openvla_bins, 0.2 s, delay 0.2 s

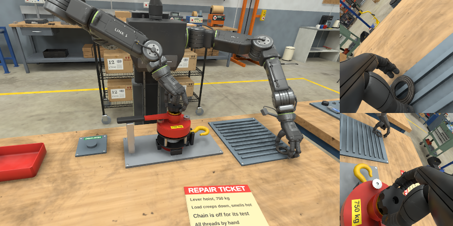R 18 -24 710, -6 87 50, 88 28 -38, 45, tips 11 10 105, 21 68 105, 5 68 105, -8 33 51, -18 33 46. L 450 146 778, -4 87 49, -25 -48 84, 62, tips 13 -2 104, 20 -76 106, 5 -77 105, -8 -34 55, -18 -33 50. Base. Camera 508, 4 -87 -49

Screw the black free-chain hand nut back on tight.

129 128 128 125 201 169 97 128 128 128 128 128 128 128 128 128 128 128 128 128 128 128 128 128 128 128 128 128 194 128 128 128 128 128 128 128 128 128 128 128 128 128 128 128 128 128 128
